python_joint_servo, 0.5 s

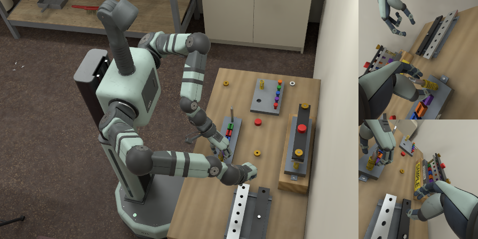R joints 128 43 35 87 22 -36 -90, 560 -243 158, -1 0 -100, 49 87 0, 36, tips 13 15 105, 20 63 105, 5 64 106, -9 34 55. L joints 122 -15 61 102 54 13 12, 435 -118 95, 0 0 -100, -96 26 0, 34, tips 13 -16 105, 20 -63 105, 6 -63 106, -8 -34 55. Torso joints 748. Base. Camera 685 -955 1461, -27 56 -78, 95 28 -13
right.servo_j([2.239, 0.759, 0.616, 1.513, 0.391, -0.636, -1.576])
right.gripper.move(0.036)
right.move_thumb(0.013, 0.015, 0.105)
right.move_index(0.020, 0.063, 0.105)
right.move_middle(0.005, 0.064, 0.106)
right.move_ring(-0.009, 0.034, 0.055)
left.servo_j([2.135, -0.268, 1.061, 1.782, 0.948, 0.231, 0.216])
left.gripper.move(0.034)
left.move_thumb(0.013, -0.016, 0.105)
left.move_index(0.020, -0.063, 0.105)
left.move_middle(0.006, -0.063, 0.106)
left.move_ring(-0.008, -0.034, 0.055)
torso.move(0.748)
base.move(0.000, 0.000, 0.000)

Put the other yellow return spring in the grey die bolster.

right.servo_j([2.237, 0.758, 0.616, 1.512, 0.391, -0.637, -1.576])
right.move_thumb(0.013, 0.014, 0.105)
left.servo_j([2.259, 0.005, 1.047, 1.883, 0.866, 0.139, -0.008])
left.move_middle(0.006, -0.062, 0.106)
